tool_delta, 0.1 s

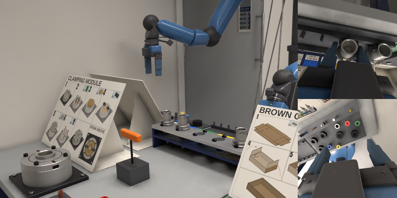R 12 188 1491, 0 100 0, -43 0 90, 94. L 398 385 1116, -44 82 -36, 64 0 -77, 49. Base. Camera 427, -1 21 98, 100 5 0

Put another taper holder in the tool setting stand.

R500500500500500500500 L478500483501497487490
